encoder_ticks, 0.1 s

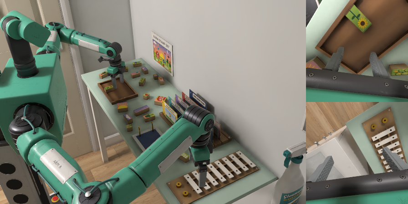R joints 90 60 -78 94 -89 102 -146, 601 -399 220, 0 0 -100, 0 100 0, 110. L joints 77 95 -89 127 83 -80 -6, 378 472 72, 0 0 -100, 63 78 0, 58. Torso joints 566. Base. Camera 393 -1112 1004, 9 82 -57, 99 -15 -6
3072,2728,1166,3116,1033,3213,389,110,2927,3124,1033,3489,2998,1138,1979,58,566,0,0,2048

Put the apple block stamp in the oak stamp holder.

3072,2729,1166,3117,1034,3213,389,110,2922,3030,1057,3447,2994,1119,2331,41,566,0,0,2048
